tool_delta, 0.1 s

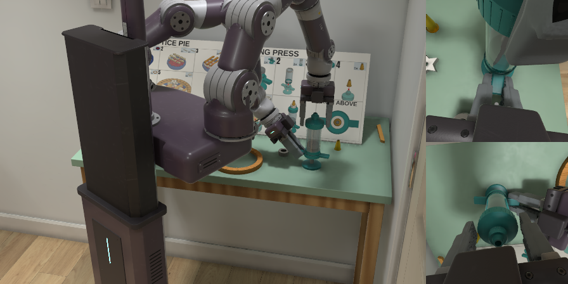R 288 727 1488, -1 100 -1, -99 -1 16, 64. L 247 838 1502, 63 74 -25, -37 0 -93, 17. Base. Camera 1679, -1 47 88, 100 2 0

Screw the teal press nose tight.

R501501500500500466500 L500500500500500500483 B500500500
